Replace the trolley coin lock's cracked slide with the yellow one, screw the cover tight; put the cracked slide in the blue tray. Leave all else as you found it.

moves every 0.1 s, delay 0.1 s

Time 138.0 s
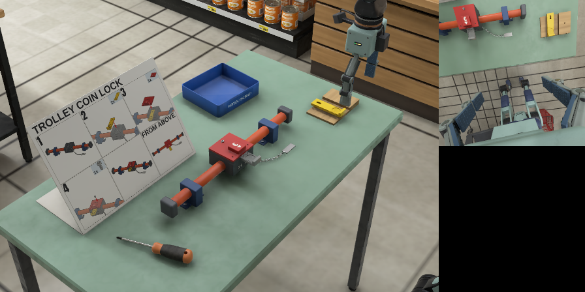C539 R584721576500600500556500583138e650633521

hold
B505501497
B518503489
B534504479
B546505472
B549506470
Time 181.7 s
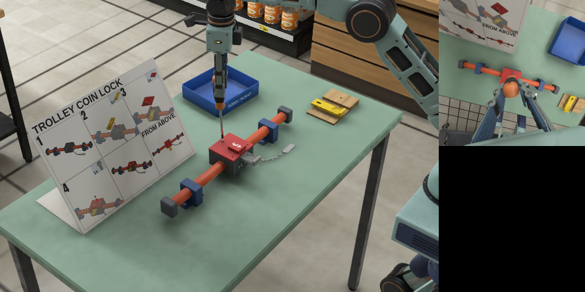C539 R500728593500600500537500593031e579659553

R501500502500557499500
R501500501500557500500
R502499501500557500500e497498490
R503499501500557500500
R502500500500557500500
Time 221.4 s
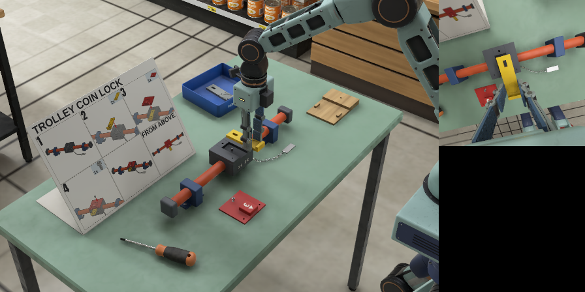C539 R519765579501600500564499577031e588650550

R499514499
R500507500
R500503500
hold
hold
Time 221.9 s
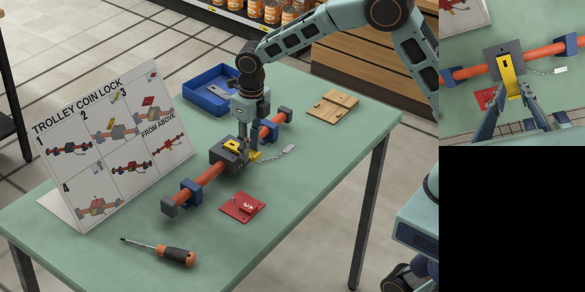C539 R518769578500600500564500577031e587651551

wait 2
R500501500
R500503500
R500505500
R500505500
R500505500
R500504500
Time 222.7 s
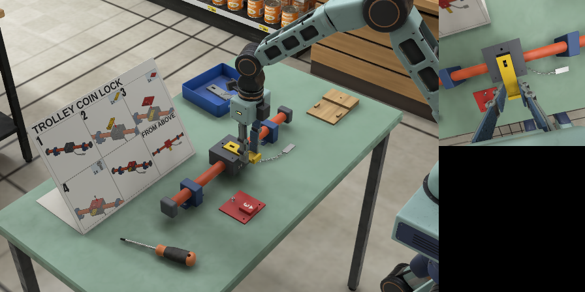C539 R518771578500600500564500577031e586652551

R500504500
R500505499
R501505499
R500500500
hold
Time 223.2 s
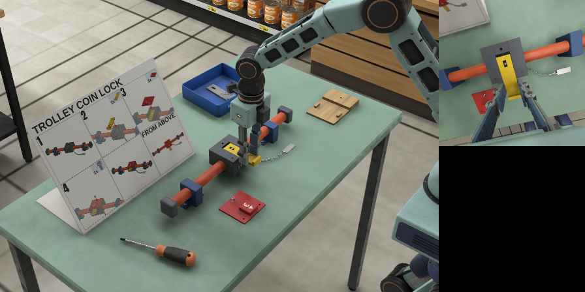C539 R519773578500600500564500577031e585652551

hold
hold
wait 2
R500500500500500500515
hold
hold
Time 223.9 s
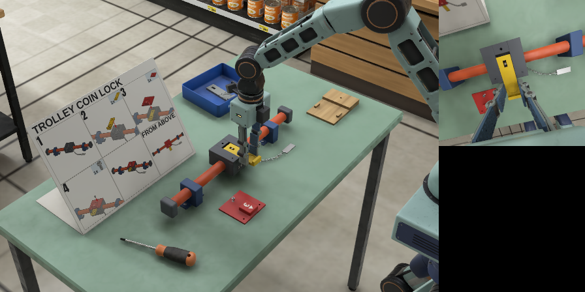C539 R518773578500600500564500576039e585653551

hold
hold
hold
R501486500
R500473497500500500504
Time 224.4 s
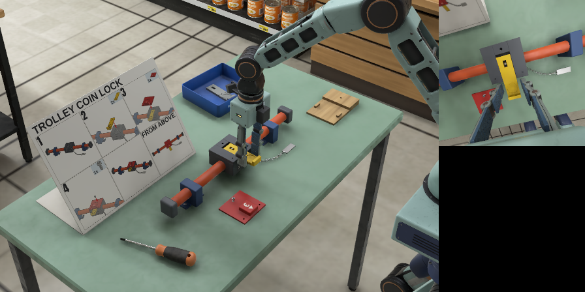C539 R518769578500600500564500576046e586652551

R500467484
R499471469
R499482456
R499495448
R498503449
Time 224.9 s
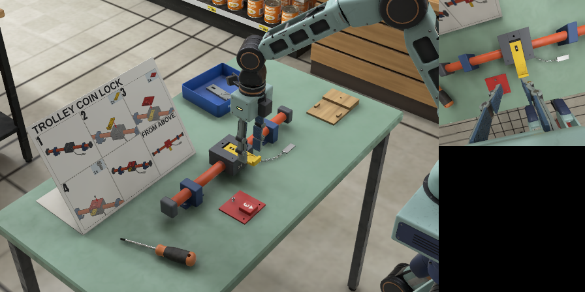C539 R518759560500600500564500576050e592645541

R498507454
R500516467
R500526478
R500529490
R500525497
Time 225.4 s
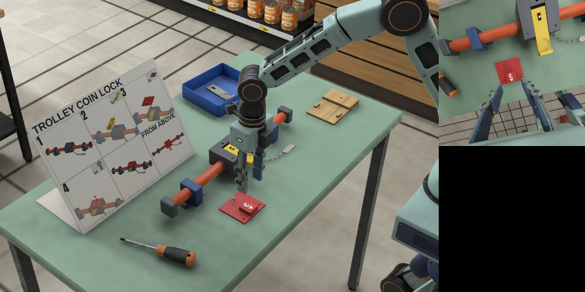C539 R517770544501600500564499576050e587647537

R500513500
hold
R500500500
hold
R500502501
R500512501
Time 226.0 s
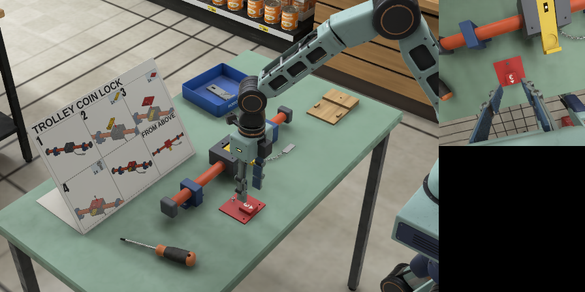C539 R517772544500600500564500576050e586648537

R499523500
R499526500
R500523500
R501517500
R500512500
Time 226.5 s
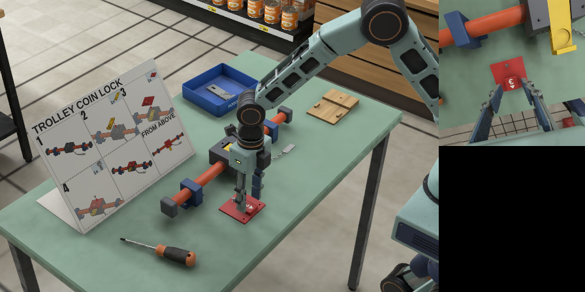C539 R517784545500600500564500577050e580653538

R500507500
hold
hold
R500499500500500501479
hold
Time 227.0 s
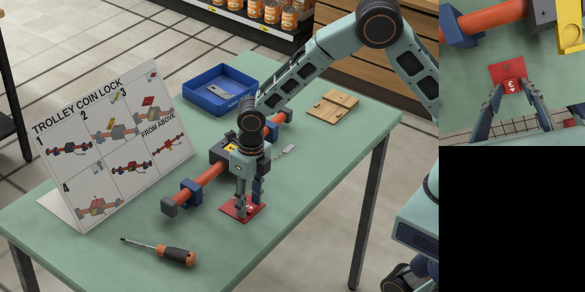C539 R517786545500600500564500577048e579654538

R500500500500500500500
hold
hold
hold
R500500500500500500493
R500500500500500500504
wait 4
R500486500
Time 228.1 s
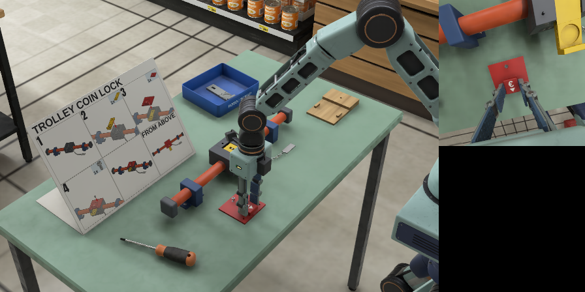C539 R517786545499600500564500577035e579654538

R500470500
R500458500
R500453502
R498455511
R496463522
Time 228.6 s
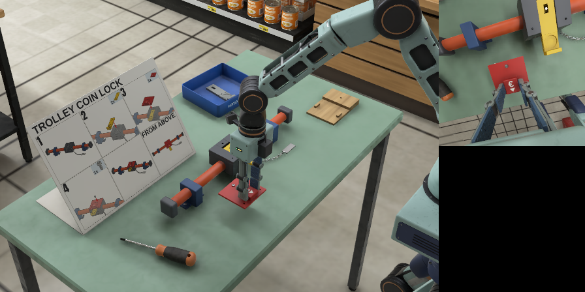C539 R517767545499600500564500577035e590646537

R494480536
R492494546
R492500550
R492501548
R493500544
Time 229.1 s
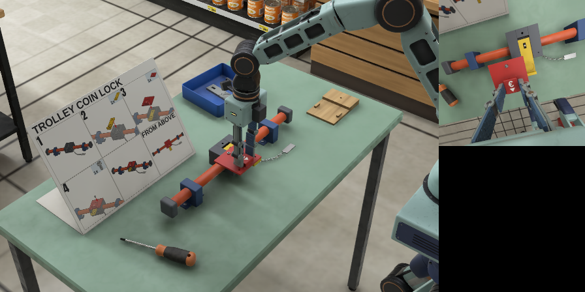C539 R514759567500600499564500576035e588649546

R493501540
R495506532
R496511524
R498513513
R499512505
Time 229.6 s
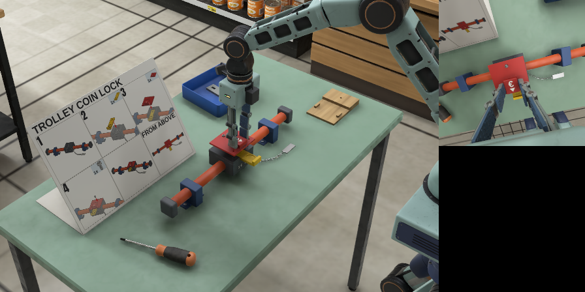C539 R511763584500600500564500576035e583655553

R500508500
hold
hold
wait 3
R500500500500501500500
R500502500
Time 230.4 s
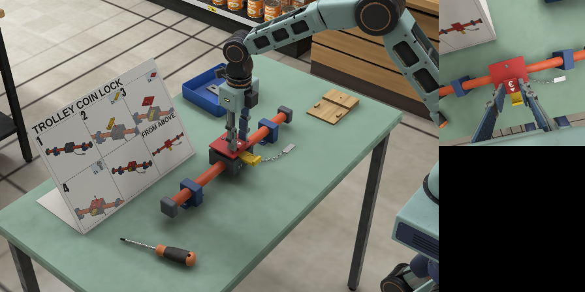C539 R511765585500600500565500576035e583655553

R500504500
R500505500
R500505500
R500505500
R500505500
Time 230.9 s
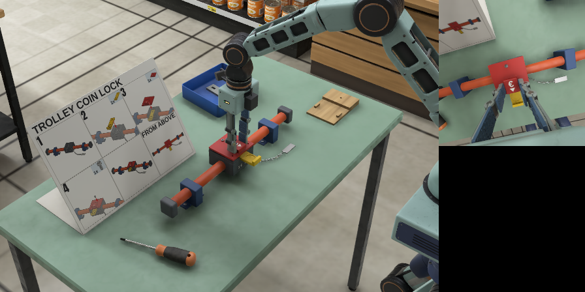C539 R511768585500600500565500576035e582656554

R500504500
R500500500
hold
hold
hold
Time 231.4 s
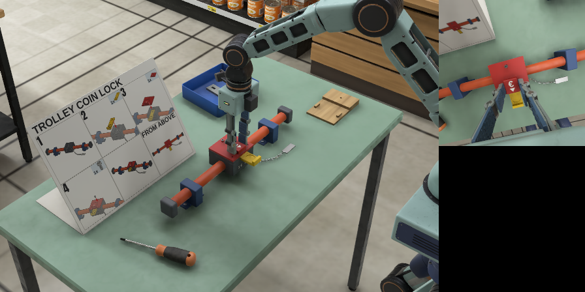C539 R511768585500600500565500576035e582656554

hold
hold
R500500500500500500515
hold
hold
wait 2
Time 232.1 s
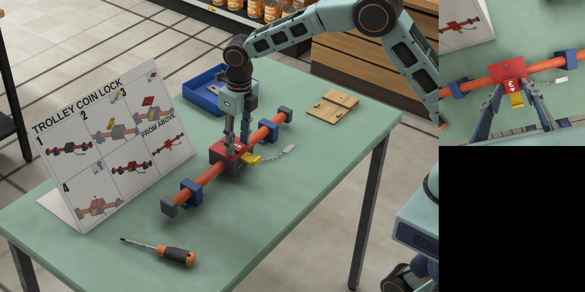C539 R511768585500600500565500576050e582656554

hold
R499487497500496500500
R496475493500490500510
R490475481500477500500
R486486470500463499500
R482494464500455500500
